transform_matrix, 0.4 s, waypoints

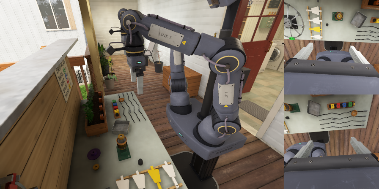R 391 -334 484, 0 0 -100, 0 -100 0, 110. L 445 66 458, 0 0 -100, -5 -100 0, 108. Base. Camera 568 536 690, -26 -83 -50, -95 31 -3
right matrix: 1.000 -0.001 -0.001 0.391 -0.001 -1.000 0.001 -0.334 -0.001 -0.001 -1.000 0.484; gripper: 0.110
left matrix: 0.999 -0.048 -0.003 0.445 -0.048 -0.999 0.001 0.066 -0.003 -0.001 -1.000 0.458; gripper: 0.108
base: 0.000 0.000 0.000

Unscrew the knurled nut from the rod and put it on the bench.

right matrix: 1.000 -0.001 0.000 0.391 -0.001 -1.000 0.001 -0.334 0.000 -0.001 -1.000 0.484
left matrix: 0.925 -0.379 0.001 0.478 -0.379 -0.925 0.001 0.031 0.001 -0.001 -1.000 0.356; gripper: 0.053
